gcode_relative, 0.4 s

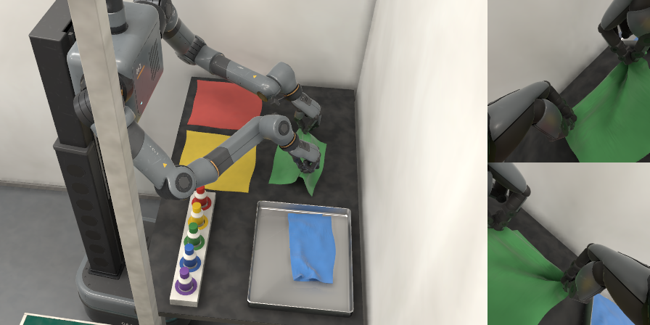R 597 61 83, 1 1 -100, 98 20 1, 0, tips 15 40 121, 23 46 123, 6 47 120, -14 43 56. L 574 236 82, 1 -1 -100, -100 6 -1, 0, tips 15 -39 121, 23 -45 123, 6 -46 121, -14 -43 56. Base. Camera 650 -1233 1492, -13 66 -74, 98 22 2

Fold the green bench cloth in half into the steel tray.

T1 G91 G1 X5.3 Y-12.0 Z27.4 A-0.4 B0.2 C1.3 S0.0
T2 G91 G1 X4.8 Y-8.9 Z28.7 A0.2 B0.2 C0.2 S0.0
